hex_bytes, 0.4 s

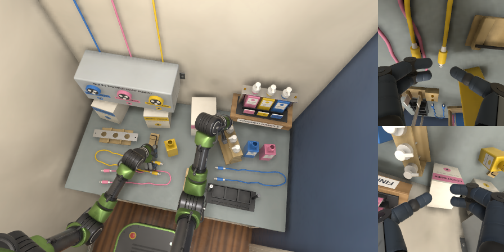R 117 1092 438, -7 97 23, -95 0 -30, 28, tips 0 -23 129, 12 22 131, -12 22 131. L -182 1324 343, 25 96 -9, 20 4 98, 27, tips 0 23 129, 12 -22 131, -12 -22 131. Base. Camera 2173, 0 93 38, 100 1 0

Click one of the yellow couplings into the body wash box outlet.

800800800800800800C718008008008008008008008008008038057FA80A806806C7A800800800800800800800800800800800800
